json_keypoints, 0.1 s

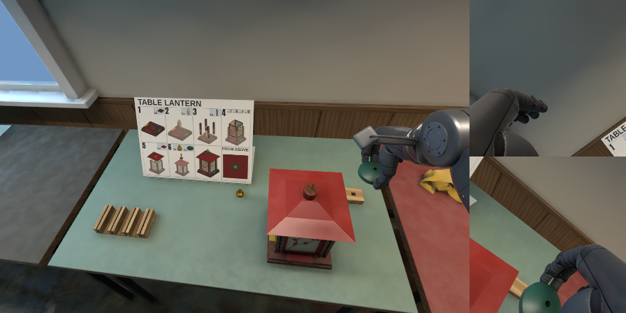R 378 -627 337, 0 -1 -100, 97 -25 0, 50, tips 15 13 124, 24 78 125, 6 78 125, -10 42 56, -22 42 51. L 548 63 585, 47 -17 -87, -81 30 -50, 96, tips 15 12 123, 21 -106 124, 4 -106 125, -13 -107 122, -28 -104 102. Base. Camera 101 -330 750, 66 -4 -75, -13 -99 -6
{"right": {"points": [378.3, -626.0, 457.0, 343.9, -618.0, 337.0, 412.0, -635.8, 336.9], "thumb": [14.7, 12.6, 124.4], "index": [23.8, 77.7, 125.2], "middle": [6.3, 78.3, 125.4], "ring": [-10.3, 41.9, 56.1], "little": [-22.0, 41.7, 50.9]}, "left": {"points": [492.0, 82.9, 689.5, 501.1, 80.1, 556.6, 595.5, 45.3, 614.4], "thumb": [15.0, 12.0, 123.1], "index": [21.1, -105.6, 124.2], "middle": [4.0, -106.2, 125.3], "ring": [-12.6, -106.9, 121.5], "little": [-28.1, -104.4, 102.2]}, "base": [0.0, 0.0, 0.000]}

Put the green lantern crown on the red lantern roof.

{"right": {"points": [388.6, -575.5, 459.9, 361.0, -569.0, 340.0, 415.1, -583.1, 339.8], "thumb": [15.5, 29.1, 121.7], "index": [22.8, 69.7, 124.2], "middle": [6.2, 70.0, 123.1], "ring": [-10.1, 41.8, 56.3], "little": [-21.5, 41.3, 51.2]}, "left": {"points": [492.4, 82.9, 689.4, 501.4, 80.1, 556.5, 595.8, 45.4, 614.2]}, "base": [0.1, 0.0, 0.000]}
